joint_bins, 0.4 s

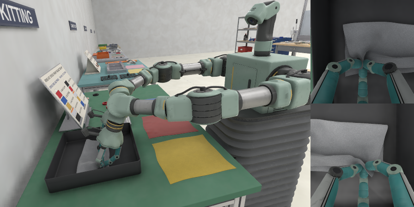R joints 92 4 -102 46 -117 80 -39, 721 -55 25, 34 1 -94, -46 -87 -17, 2, tips 0 -7 145, 15 7 143, 3 3 144. L joints 90 10 -98 50 -122 79 -38, 731 97 25, 37 0 -93, 47 -86 19, 1, tips 0 9 145, 9 -5 143, -7 -2 143. Torso joints 313. Base. Camera 642 705 481, -18 -91 -37, -98 22 -5

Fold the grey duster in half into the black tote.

127 126 128 124 129 127 126 3 128 128 128 128 128 129 127 129 129 127 126 128 123 129 127 126 0 128 128 128 128 128 128 128 128 128 128 128 128 128
